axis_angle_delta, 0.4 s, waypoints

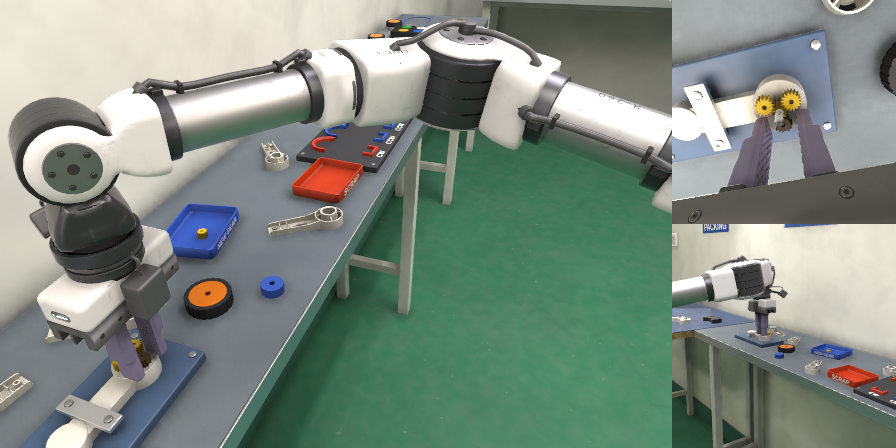R 842 53 46, 0 -1 -100, -20 -98 1, 23. Camera 585 346 424, 16 -81 -56, -99 -17 -3

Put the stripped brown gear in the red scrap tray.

position: 0.0 0.0 0.0; gripper: 1.5
